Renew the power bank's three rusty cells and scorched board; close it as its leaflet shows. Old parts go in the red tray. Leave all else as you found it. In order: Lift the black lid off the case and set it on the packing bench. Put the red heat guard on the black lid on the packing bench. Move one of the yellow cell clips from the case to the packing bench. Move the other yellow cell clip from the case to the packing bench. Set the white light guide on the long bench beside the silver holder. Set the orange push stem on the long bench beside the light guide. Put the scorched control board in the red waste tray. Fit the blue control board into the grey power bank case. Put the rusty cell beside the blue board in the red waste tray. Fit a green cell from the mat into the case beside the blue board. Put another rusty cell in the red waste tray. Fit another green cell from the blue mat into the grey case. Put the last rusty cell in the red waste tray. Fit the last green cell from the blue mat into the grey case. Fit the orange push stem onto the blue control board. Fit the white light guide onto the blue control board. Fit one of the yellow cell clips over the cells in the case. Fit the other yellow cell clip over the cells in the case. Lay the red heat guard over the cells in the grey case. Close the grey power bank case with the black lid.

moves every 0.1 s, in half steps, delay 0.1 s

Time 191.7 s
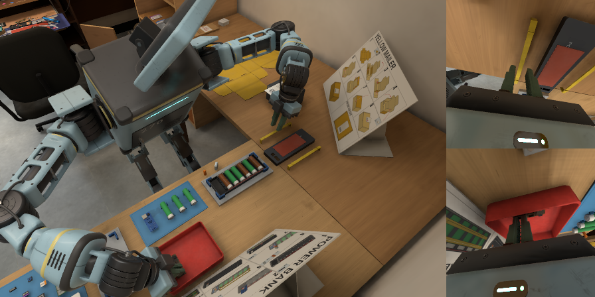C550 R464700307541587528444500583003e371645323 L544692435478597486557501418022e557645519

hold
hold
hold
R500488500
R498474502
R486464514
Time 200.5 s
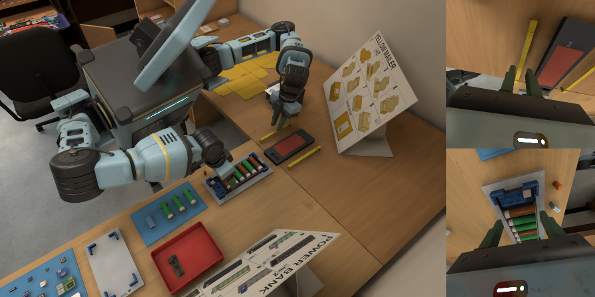C550 R497692378521597514444501583077e418622336 L544692435478597486557501418022e557645519

R500518500
R500514500500500500500
R498510500
hold
R500500500
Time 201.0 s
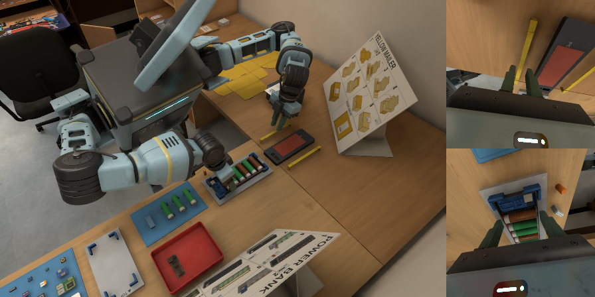C550 R497696377521597514444500583077e419623335 L544692435478597486557501418022e557645519

hold
R500500500500500500483
R500500500
hold
hold
hold
R500500500500500500493
R500500500500500500504
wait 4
R500488500
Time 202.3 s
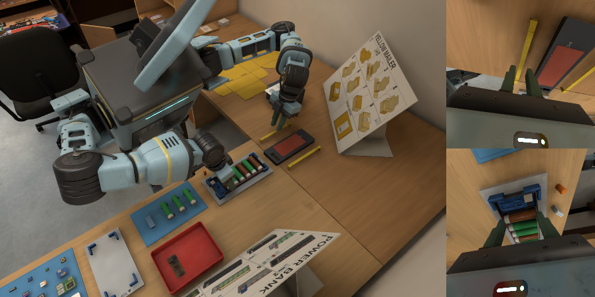C550 R497696377521597514444500583064e419623335 L544692435478597486557501418022e557645519

R500476500
R497464492
R491460481
R480466456
R469476434
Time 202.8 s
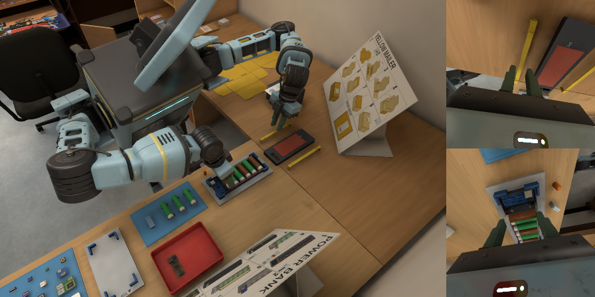C550 R496689376521597514444500583064e416621335 L544692435478597486557501418022e557645519

R462486414e434504475
R457492405
R456496401
R454502401
R455506403
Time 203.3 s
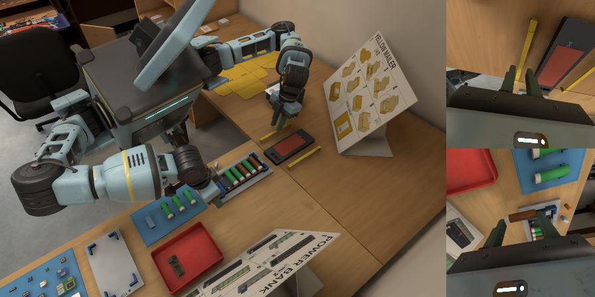C550 R486685353521597514444500583064e399623329 L544692435478597486557500418022e557645519

R456510401e450518489
R456514401e452520490
R457518405e460524491
R461526417e469520494
R469532432e477520495
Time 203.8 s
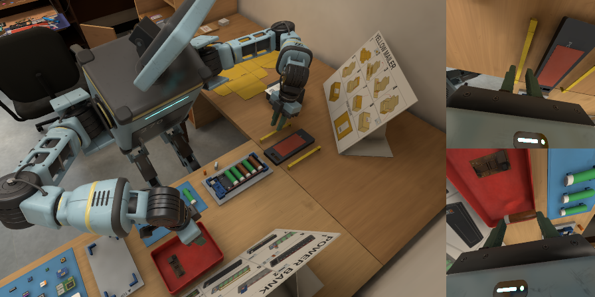C550 R474688327521597514444500583064e385630325 L544692435478597486557500418022e557645519

R482530456
R491524481
R497514494
hold
hold
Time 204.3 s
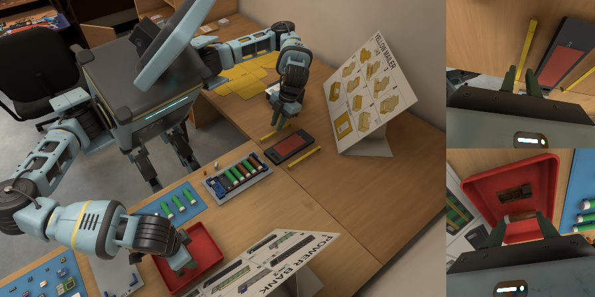C550 R469695316521597514444500583064e382634324 L544692435478597486557501418022e557645519

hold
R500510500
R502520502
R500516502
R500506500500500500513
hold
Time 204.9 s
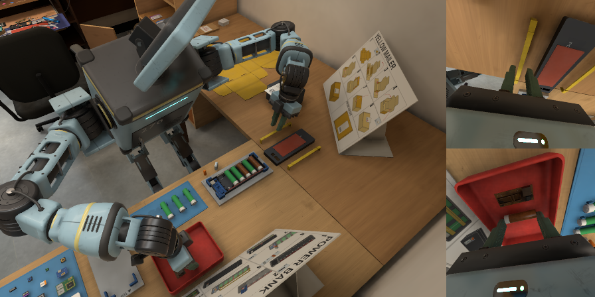C550 R469698316521597514444500583064e382635324 L544692435478597486557501418022e557645519

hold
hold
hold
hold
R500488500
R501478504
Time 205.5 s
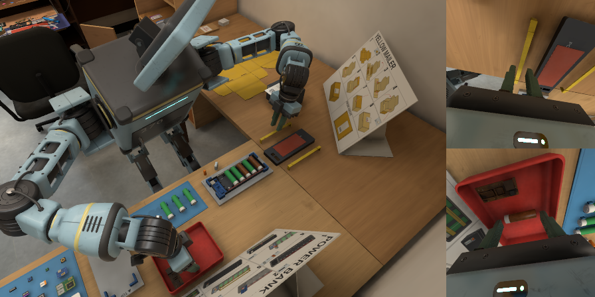C550 R469698316521597514444500583077e382635324 L544692435478597486557501418022e557645519

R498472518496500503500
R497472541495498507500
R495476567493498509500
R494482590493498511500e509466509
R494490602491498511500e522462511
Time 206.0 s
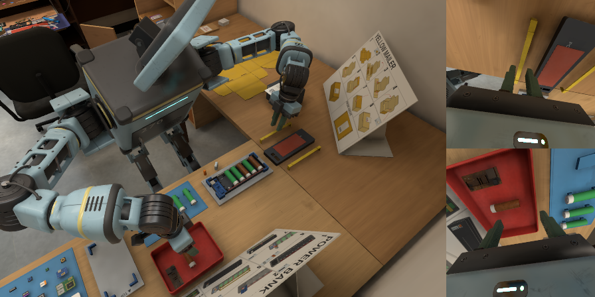C550 R468691327516598510443501582077e382630325 L544692435478597486557501418022e557645519

R494496606491496511500e530464512
R494502606493496511500
R494506602493498511500
R494512592493498511500
R494518577493498511500
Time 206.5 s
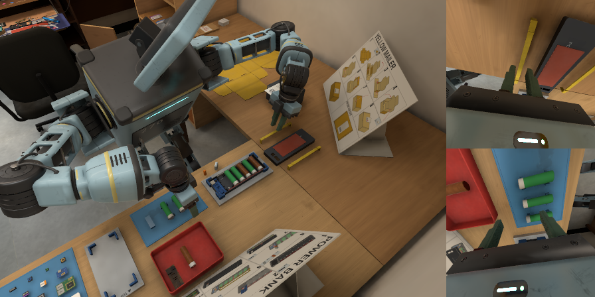C550 R467691355506600503441501581077e391622328 L544692435478597486557501418022e557645519

R495520551
R497520525499498504500
R499514508
R500504502
hold
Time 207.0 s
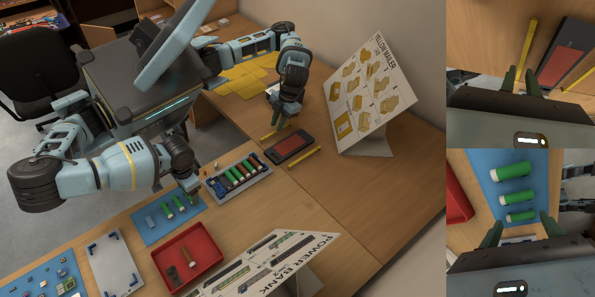C550 R466695365500600500440500580077e400620330 L544692435478597486557501418022e557645519

hold
R500504500500502500500e503492504
R500508500500504500500e502496502
R500514502500504500500
R500518500
R500512500
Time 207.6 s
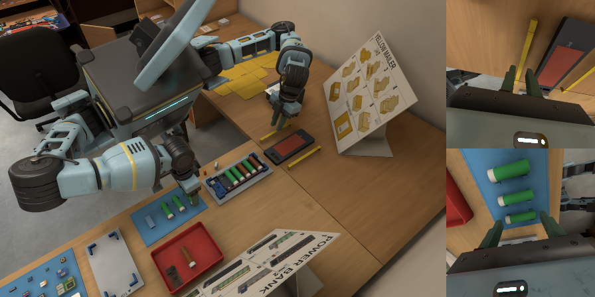C550 R466697365500600500442500581077e400620330 L544692435478597486557501418022e557645519

hold
hold
hold
R500500500500500500483
hold
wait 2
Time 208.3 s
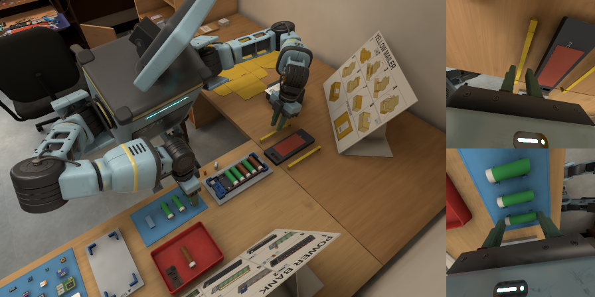C550 R466698365500600500442500581065e401621330 L544692435478597486557501418022e557645519

R500500500500500500493
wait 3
R504488499
R510474503
R534462514
R558458525500502500500
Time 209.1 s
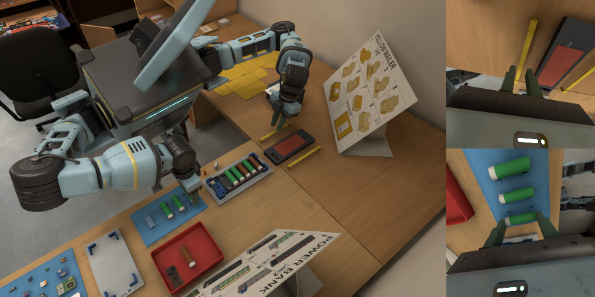C550 R467695365500600500442500582064e401620330 L544692435478597486557501418022e557645519

R583462533e575480534
R596472540500502500500e588486543
R594488538e586500541
R581500533500502498500e576508538
R554510523
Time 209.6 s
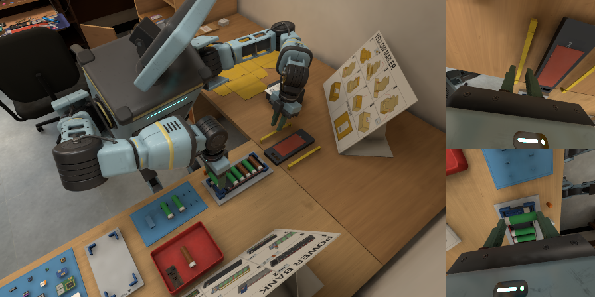C550 R490688375500600500443500582064e421617339 L544692435478597486557501418022e557645519

R528514512
R510512503
hold
hold
hold
R500510500
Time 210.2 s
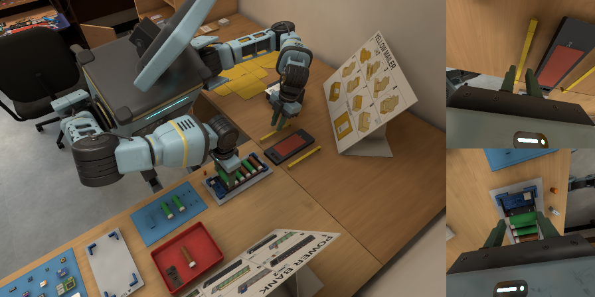C550 R496690377501600500444500583064e428619343 L544692435478597486557501418022e557645519

R500522500
R500528502
R500524502
R500516500
R500506498500500500513
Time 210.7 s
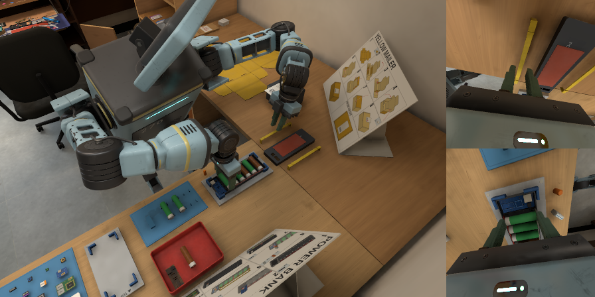C550 R496696377501600500444500583064e429621343 L544692435478597486557501418022e557645519

hold
R500500500
hold
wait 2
R500488502
R507476505502500498500
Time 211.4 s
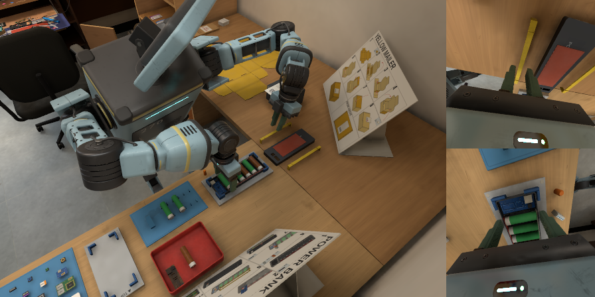C550 R496696377501600500444500583077e429622343 L544692435478597486557501418022e557645519

R529470518507500489500
R551472534514502482500
R569486547515500480500e522508513
R573500549515500478500
R551510535512500482500
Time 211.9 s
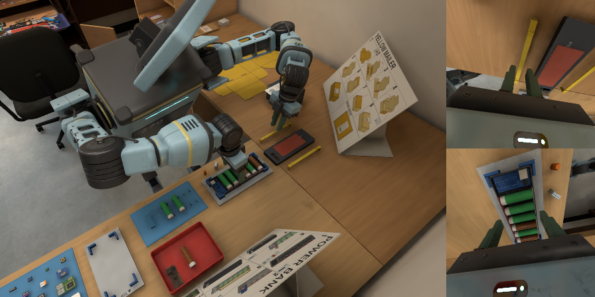C550 R506690383512599508444500583077e432622344 L544692435478597486557501418022e557645519

R524514517509500489500
R509508505
hold
hold
hold
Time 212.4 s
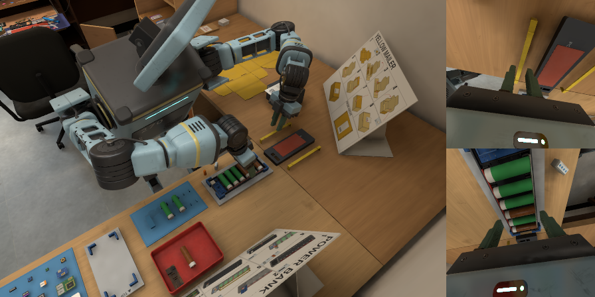C550 R513692388520597514444500583077e435625345 L544692435478597486557501418022e557645519

R500508500
R500514500
R500518500498500500500
R500516500
hold
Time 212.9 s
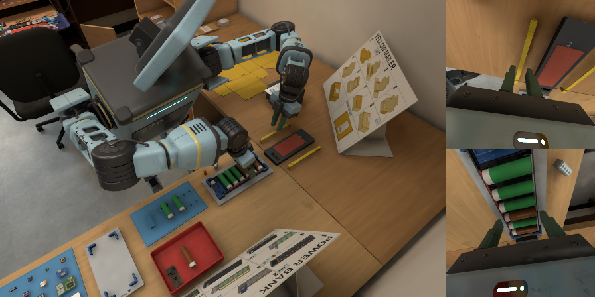C550 R513695388520597513444501583077e435626345 L544692435478597486557501418022e557645519

hold
R500500500
hold
R500500500500500500483
hold
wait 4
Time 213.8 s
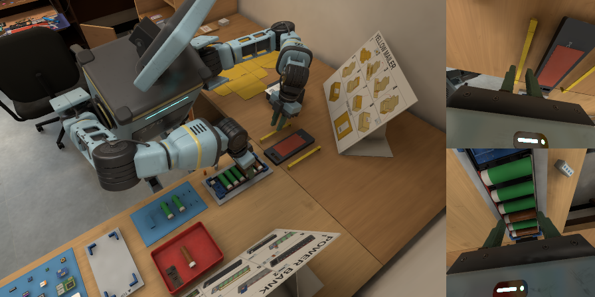C550 R513695388520597513444501583064e435626345 L544692435478597486557501418022e557645519

hold
R500500500500500500493
R500500500500500500504
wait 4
R500490500
R500476498
R497464492
R489460481
R476466457
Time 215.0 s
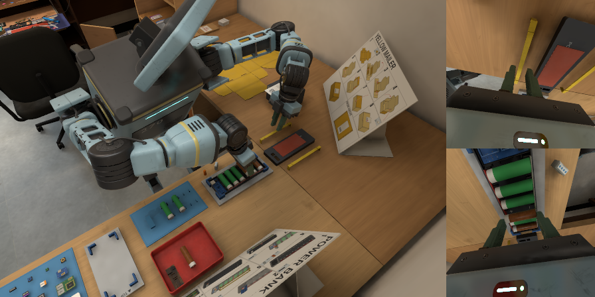C550 R512690387521597513444501583064e434625345 L544692435478597486557501418022e557645519

R463474434
R455480417
R450486410e428498459
R447492408e426504461
R447496406e427508465
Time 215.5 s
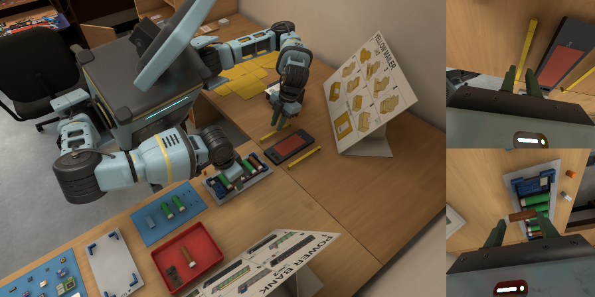C550 R501684368521597513444501583064e420623336 L544692435478597486557501418022e557645519

R447500406e429512469
R447500406e430514473
R447504408500500500500e434518477
R449508408e435520481
R449510408e444518485
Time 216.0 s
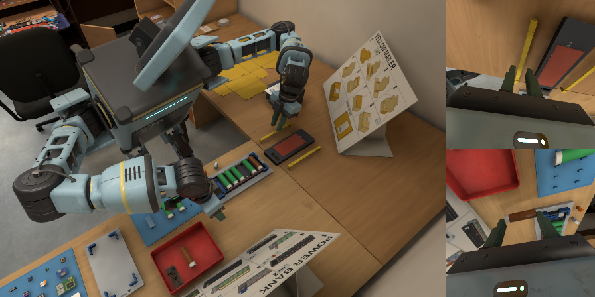C550 R487684342521597513444501583064e400627328 L544692435478597486557501418022e557645519

R450516410e448518489
R455520419
R463526432
R476524457500500500500
R489522479
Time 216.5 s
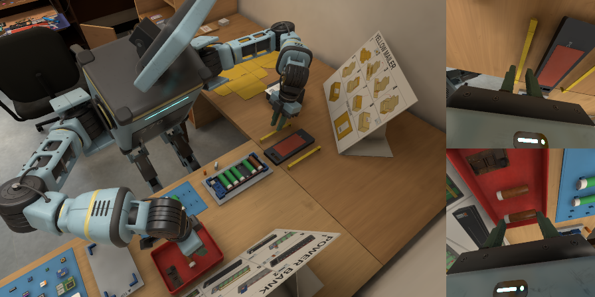C550 R475690321521597514444500583064e388632325 L544692435478597486557501418022e557645519

R497512494
R500504500
hold
hold
R500510500
R502522502
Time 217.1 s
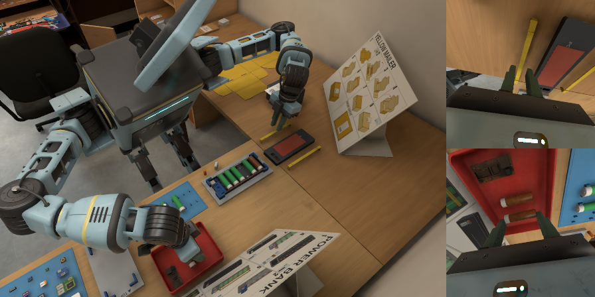C550 R474692320521597514444501583064e387634324 L544692435478597486557501418022e557645519

R500528502
R500526502
R500516500
R500506500500500500513
hold
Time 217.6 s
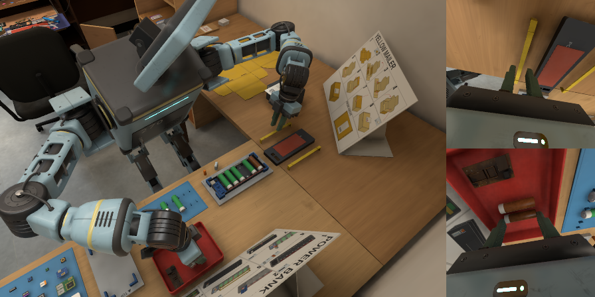C550 R474698320521597514444500583064e387637324 L544692435478597486557501418022e557645519

R500500500
hold
hold
hold
hold
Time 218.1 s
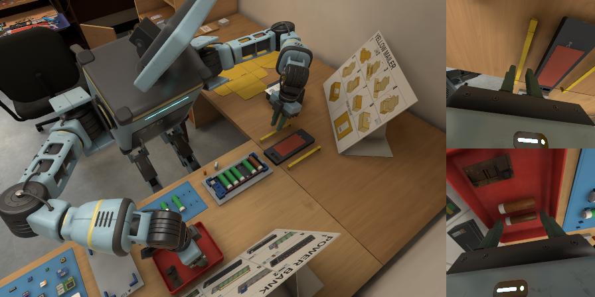C550 R474698320521597513444501583077e387637324 L544692435478597486557501418022e557645519

hold
R500490500
R500476500
R499464504
R494460513498500502500
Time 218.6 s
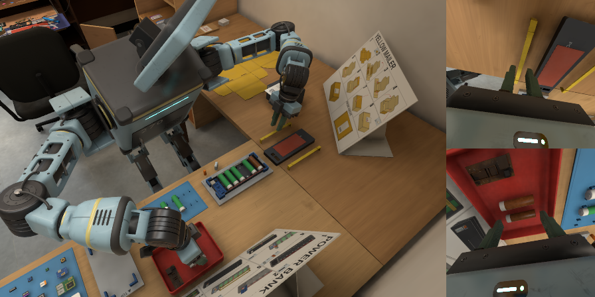C550 R474695320521597514444500583077e387636324 L544692435478597486557501418022e557645519

R482466535495500507500e491466507
R474478560493500511500
R465490581492500513500
R460498592492500513500
R458504596492500513500
